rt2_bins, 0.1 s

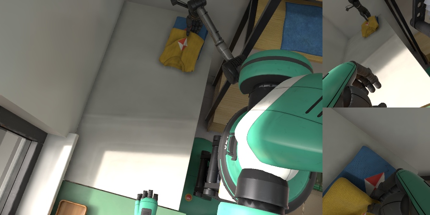R 303 -607 77, 4 44 -90, -7 -90 -44, 0, tips 16 38 126, 22 53 126, 3 50 127, -13 47 122, -28 49 110. L 276 219 149, 2 -14 -99, -10 98 -14, 28, tips 15 -25 124, 21 -68 125, 4 -69 125, -12 -69 122, -28 -71 109. Base. Camera 247 195 1199, 8 -32 -94, -97 -24 0

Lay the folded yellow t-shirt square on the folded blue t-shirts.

0 127 123 127 126 128 129 255 128 128 128 128 128 128 128 128 128 128 128 128 128 128 128 128 128 128 128 128 128 180 128 128 128 128 128 128 128 128 128 128 128 128 128 128 128 128 128 128
